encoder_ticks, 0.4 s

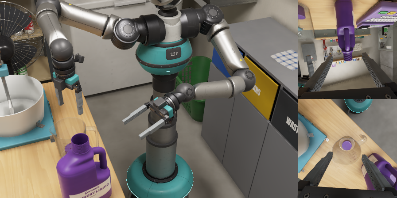R joints 47 122 -48 120 -69 83 -122, 199 -443 1111, -1 0 -100, 81 59 0, 80. L joints 60 12 -81 105 -156 26 -143, 372 -268 1100, 29 -94 -19, 95 30 0, 80. Torso joints 314. Camera 1237 -559 1933, -73 29 -61, 36 93 1
2587,3441,1499,3411,1258,2993,662,80,2726,2183,1132,3247,277,2347,425,80,314

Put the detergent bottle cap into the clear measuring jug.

done
